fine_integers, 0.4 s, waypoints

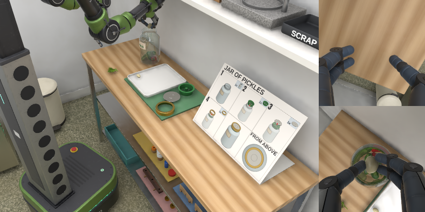R 654 -112 231, 46 20 -87, 40 -92 0, 14, tips 0 -17 144, 12 14 146, -12 14 146. L 559 165 78, 3 -27 -96, -100 3 -4, 60, tips 0 39 145, 12 -38 147, -12 -38 147. Base. Camera -541 -1151 934, 60 49 -63, 63 -78 -1
65417,-11234,23101,-28755,-5937,-7707,1387,0,-1704,14420,1151,1370,14570,-1152,1416,14594,55876,16479,7780,20462,-21320,3326,6008,0,3910,14538,1151,-3809,14681,-1152,-3809,14681,0,0,0

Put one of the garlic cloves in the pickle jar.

65459,-11292,22313,-28761,-5928,-7700,1708,0,-1945,14437,1151,1583,14576,-1152,1635,14599,55906,16475,7772,20461,-21319,3328,6065,0,3937,14540,1152,-3845,14684,-1151,-3845,14684,15,-6,0
